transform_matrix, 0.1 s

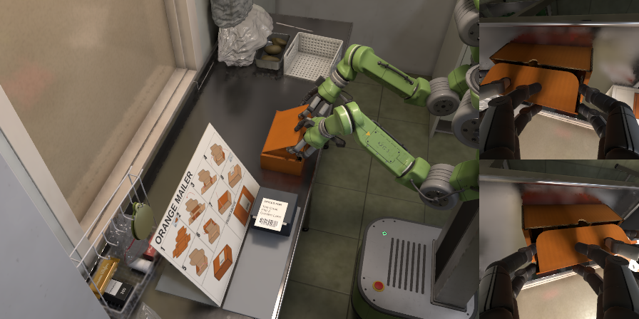R 518 -78 923, 56 31 -77, -17 95 26, 54, tips 18 -38 147, 18 32 145, -18 29 145, -18 -46 147. L 516 50 923, 57 -27 -78, 11 96 -25, 56, tips 18 37 147, 18 -35 146, -18 -36 147, -18 40 147. Base. Camera 350 1057 1998, 23 -62 -75, -96 -29 -5
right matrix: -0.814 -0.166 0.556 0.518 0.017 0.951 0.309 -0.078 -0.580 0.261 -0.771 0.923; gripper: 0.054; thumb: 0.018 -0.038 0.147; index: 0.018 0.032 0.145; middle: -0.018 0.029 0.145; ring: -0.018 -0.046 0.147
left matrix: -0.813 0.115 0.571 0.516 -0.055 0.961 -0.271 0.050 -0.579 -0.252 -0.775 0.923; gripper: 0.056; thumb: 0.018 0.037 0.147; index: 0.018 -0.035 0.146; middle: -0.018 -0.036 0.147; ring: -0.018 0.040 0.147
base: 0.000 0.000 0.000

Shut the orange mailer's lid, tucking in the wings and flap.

right matrix: -0.811 -0.161 0.563 0.518 0.015 0.956 0.294 -0.075 -0.585 0.247 -0.773 0.922; gripper: 0.039; thumb: 0.018 -0.026 0.145; index: 0.018 0.022 0.144; middle: -0.018 0.021 0.144; ring: -0.018 -0.019 0.143
left matrix: -0.809 0.118 0.576 0.516 -0.049 0.963 -0.266 0.046 -0.586 -0.243 -0.773 0.922; gripper: 0.057; thumb: 0.018 0.034 0.147; index: 0.018 -0.038 0.148; middle: -0.018 -0.038 0.147; ring: -0.018 0.018 0.143
